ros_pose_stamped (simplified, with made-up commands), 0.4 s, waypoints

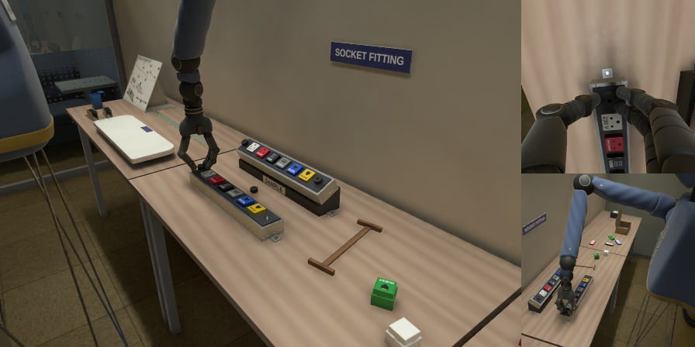R 612 148 855, 0 0 -100, 99 -17 0, 25, tips 0 -24 177, 15 23 178, -15 24 178. Base. Camera 92 -992 1396, 51 75 -43, 82 -58 -4
pose: {position: {x: 0.6116, y: 0.1475, z: 0.8552}, orientation: {x: 0.766, y: 0.643, z: 0.003, w: 0.000}}
gripper: {position: 0.0253}
thumb: {thumb_x: 0.0000, thumb_y: -0.0245, thumb_z: 0.1767}
index: {index_x: 0.0152, index_y: 0.0231, index_z: 0.1783}
middle: {middle_x: -0.0152, middle_y: 0.0236, middle_z: 0.1781}
base: {forward: 0.0000, left: 0.0000, turn_left: 0.000}

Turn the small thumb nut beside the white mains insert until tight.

pose: {position: {x: 0.6115, y: 0.1477, z: 0.8552}, orientation: {x: 0.766, y: 0.642, z: 0.003, w: 0.000}}
gripper: {position: 0.0176}
thumb: {thumb_x: 0.0000, thumb_y: -0.0200, thumb_z: 0.1767}
index: {index_x: 0.0152, index_y: 0.0181, index_z: 0.1783}
middle: {middle_x: -0.0152, middle_y: 0.0196, middle_z: 0.1781}
base: {forward: 0.0000, left: -0.0001, turn_left: 0.000}
